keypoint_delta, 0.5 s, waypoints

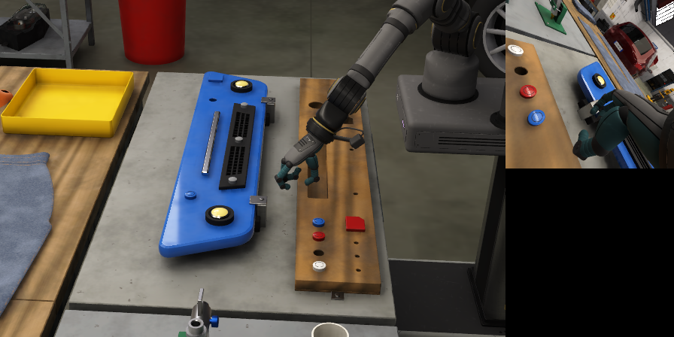R 106 912 1489, 0 100 1, -93 0 -37, 20, tips 13 17 90, 14 62 92, 5 37 62. Base. Camera 969, 1 50 86, 100 -2 0

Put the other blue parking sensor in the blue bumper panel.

R543533453502501503496500493t500499500i500500500m500500500 B500500500
